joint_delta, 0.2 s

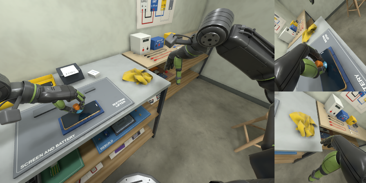R joints 95 59 -62 117 75 -97 54, 456 -242 946, 0 0 -100, 100 0 0, 96, tips 15 -12 123, 21 106 124, 4 106 125, -13 107 122, -28 104 102. L joints 112 71 -101 125 104 -50 -9, 405 178 863, 11 -8 -99, -49 86 -12, 10, tips 16 -36 125, 20 -60 124, 4 -61 124, -10 -41 61, -21 -40 56. Torso joints 222. Base. Camera 102 -15 1197, 72 -14 -67, -19 -98 0

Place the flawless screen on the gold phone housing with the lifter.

R500500500500500500500500 L496473490493482477519490t501479492i500515494m501512494r500500500l500500500 B500500500
